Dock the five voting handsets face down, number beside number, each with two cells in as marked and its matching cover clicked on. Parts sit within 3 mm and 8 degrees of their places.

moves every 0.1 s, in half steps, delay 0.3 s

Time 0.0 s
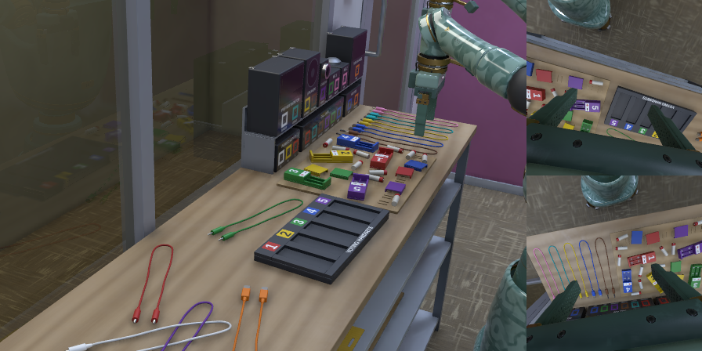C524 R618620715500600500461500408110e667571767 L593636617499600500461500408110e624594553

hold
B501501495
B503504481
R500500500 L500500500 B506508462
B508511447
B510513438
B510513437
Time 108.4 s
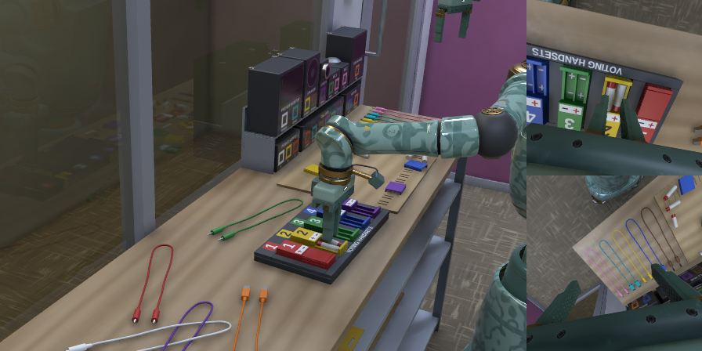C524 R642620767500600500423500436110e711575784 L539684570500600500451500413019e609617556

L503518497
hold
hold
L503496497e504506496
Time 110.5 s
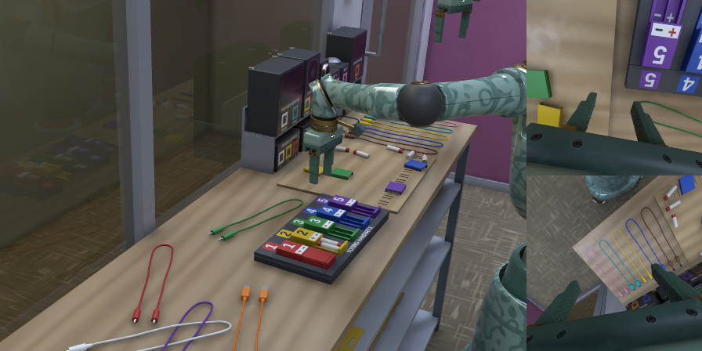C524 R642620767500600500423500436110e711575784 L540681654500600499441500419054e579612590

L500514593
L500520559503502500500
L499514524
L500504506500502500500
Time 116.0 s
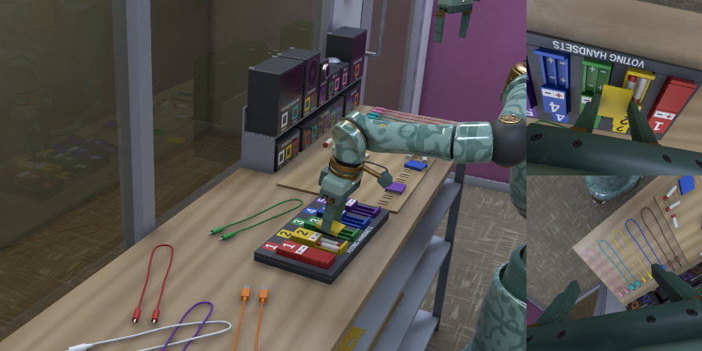C524 R642620767500600500423500436110e711575784 L540680575485599509451501413041e618619551

hold
hold
hold
hold
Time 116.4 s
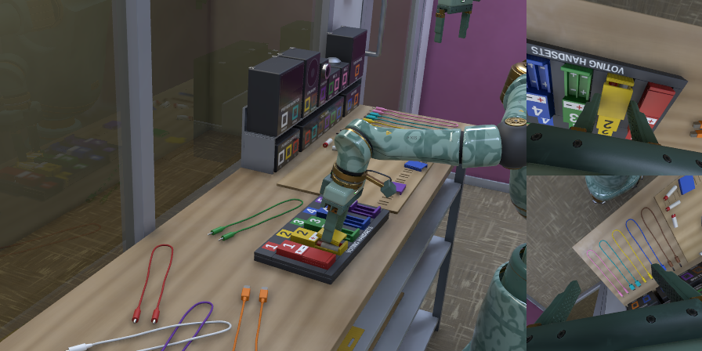C524 R642620767500600500423500436110e711575784 L540681571485598509452500413041e619619551

L500500503
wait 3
L500502500
L500506500
L499508499
L501506499
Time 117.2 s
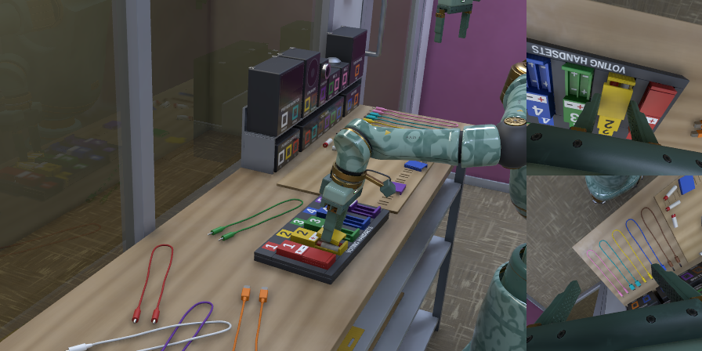C524 R642620767500600500423500436110e711575784 L540681572485598509452500413041e619619551

L503504500
L504504499499500499500
L503506497494500489500
L501510499490500482500
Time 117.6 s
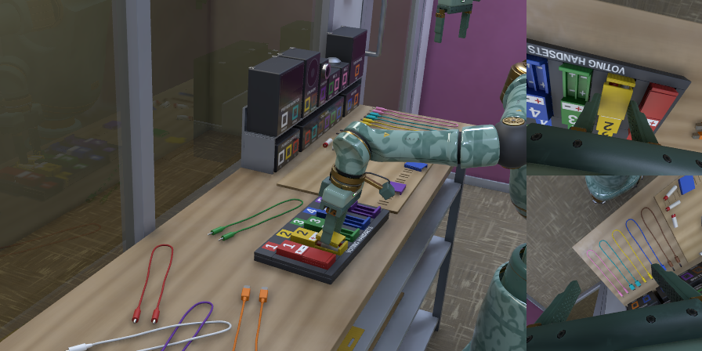C524 R642620767500600500423500436110e711575784 L539683571485598508451500413041e619619551

L499512501487500479500
L499510501490500482500
L499506501494500489500
hold
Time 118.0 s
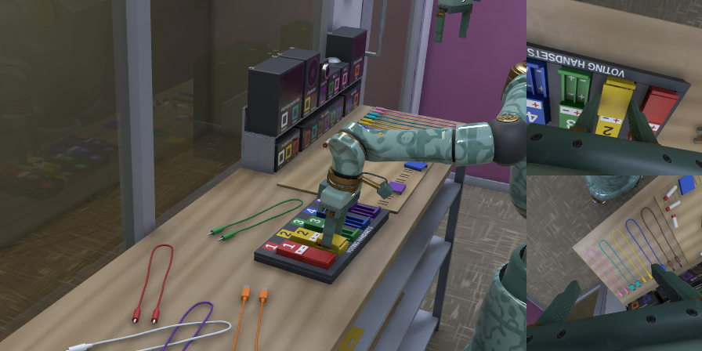C524 R642620767500600500423500436110e711575784 L540685571495600502452500412041e612617554

hold
hold
L501508501
L501512501
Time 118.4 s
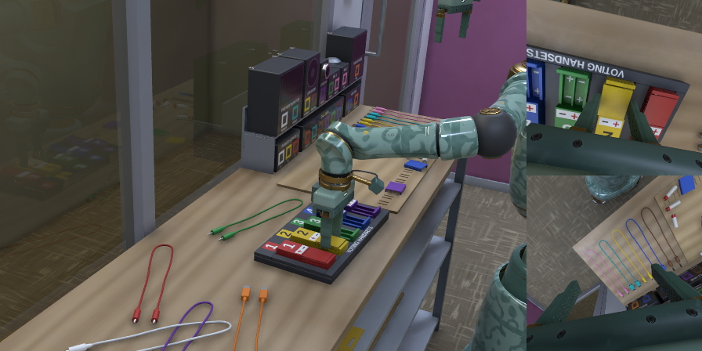C524 R642620767500600500423500436110e711575784 L540685571500600500452500412041e609617556

L500516500
L500520500
hold
hold
L500524500
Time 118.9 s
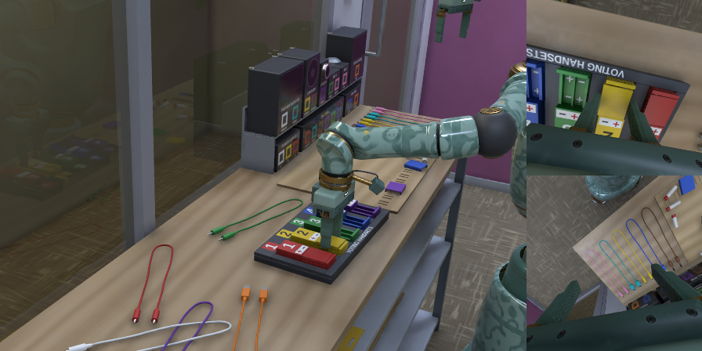C524 R643620767500600499423499436110e711575784 L540686571500600500452500412041e609617556

L500526500
L501526501
hold
hold
hold
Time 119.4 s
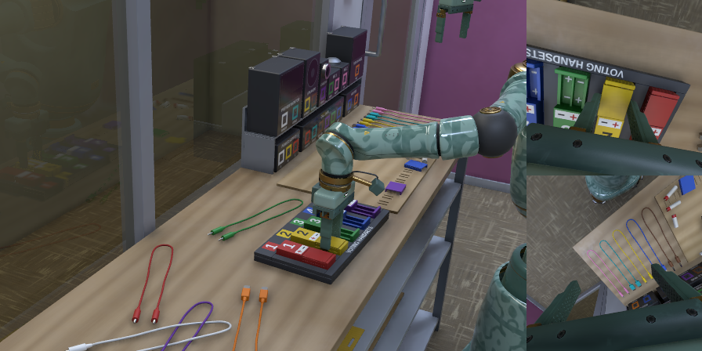C524 R643620767500600500423499436110e711575784 L539686571499600499452499412042e609617556

L501512504
L501502504503500497512
L501500504
hold
L503496500
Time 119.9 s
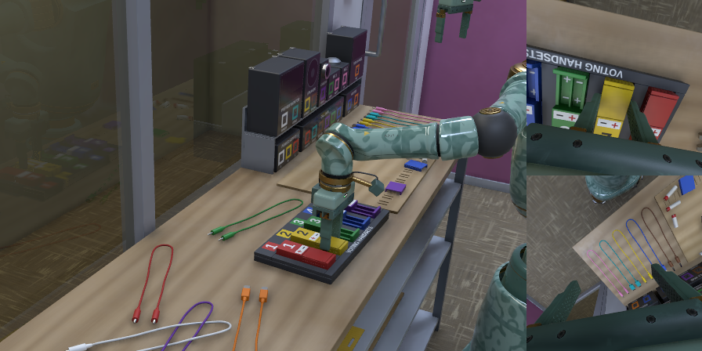C524 R642620767500600500423500436110e711575784 L539687571500600499452499412053e609617556

L503498500501500501500
hold
hold
hold
